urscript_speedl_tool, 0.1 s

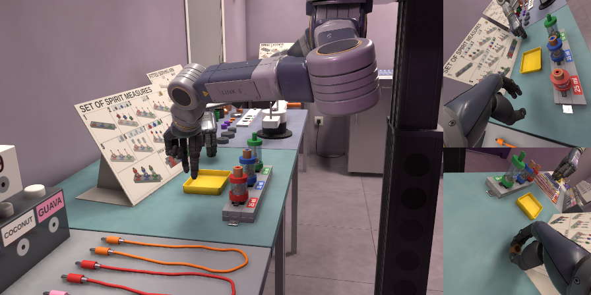R -50 415 1363, -1 100 1, 2 1 -100, 13, tips 16 31 124, 24 58 125, 6 62 126, -10 40 61, -21 40 55. L -80 313 891, 0 100 1, 27 1 -96, 30, tips 15 -24 124, 24 -69 126, 6 -70 125, -10 -40 66, -21 -39 60. Base. Camera 447, -1 28 96, 100 4 0

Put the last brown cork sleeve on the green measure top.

speedl(in_tool([-0.001, -0.001, -0.044, 0.00, 0.00, 0.00]), a=5) # right
rq_move(255) # right
set_thumb([0.000, 0.000, 0.000]) # right
set_index([0.000, 0.000, 0.000]) # right
set_middle([0.000, 0.000, 0.000]) # right
set_ring([0.000, 0.000, 0.000]) # right
set_little([0.000, 0.000, 0.000]) # right
speedl(in_tool([0.000, 0.000, 0.000, 0.00, 0.00, 0.00]), a=5) # left
rq_move(173) # left
set_thumb([0.000, 0.000, 0.000]) # left
set_index([0.000, 0.000, 0.000]) # left
set_middle([0.000, 0.000, 0.000]) # left
set_ring([0.000, 0.000, 0.000]) # left
set_little([0.000, 0.000, 0.000]) # left
set_base([0.000, 0.000, 0.00])
